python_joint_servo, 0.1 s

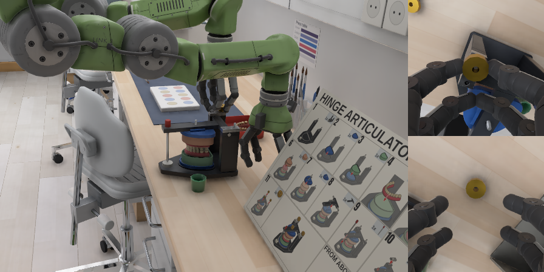R joints -15 12 56 20 146 107 -141, 572 -67 911, 0 0 -100, 53 -85 0, 53, tips 19 -34 146, 18 35 147, -18 34 147, -18 -34 146. L joints -13 -15 84 34 134 129 -104, 502 102 994, 0 0 -100, 34 -94 0, 18, tips 18 16 146, 18 -18 147, -18 -5 142, -18 6 142. Torso joints 818. Base. Camera 150 -924 1396, 27 87 -41, 96 -28 4
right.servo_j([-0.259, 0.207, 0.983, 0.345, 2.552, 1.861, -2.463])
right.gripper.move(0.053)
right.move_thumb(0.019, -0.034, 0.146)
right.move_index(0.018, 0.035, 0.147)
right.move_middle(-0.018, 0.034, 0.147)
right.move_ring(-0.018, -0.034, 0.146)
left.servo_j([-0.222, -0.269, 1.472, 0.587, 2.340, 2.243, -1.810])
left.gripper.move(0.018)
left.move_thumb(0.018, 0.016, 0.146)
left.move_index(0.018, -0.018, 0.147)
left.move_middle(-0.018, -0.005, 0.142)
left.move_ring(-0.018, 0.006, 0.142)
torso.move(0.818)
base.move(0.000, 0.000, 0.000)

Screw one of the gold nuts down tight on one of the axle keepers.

right.servo_j([-0.259, 0.208, 0.986, 0.344, 2.551, 1.863, -2.465])
right.move_index(0.018, 0.034, 0.147)
left.servo_j([-0.202, -0.282, 1.485, 0.587, 2.337, 2.246, -2.355])
left.gripper.move(0.004)
left.move_thumb(0.018, 0.002, 0.141)
left.move_index(0.018, 0.004, 0.137)
left.move_middle(-0.018, 0.003, 0.139)
left.move_ring(-0.018, -0.002, 0.138)
torso.move(0.817)
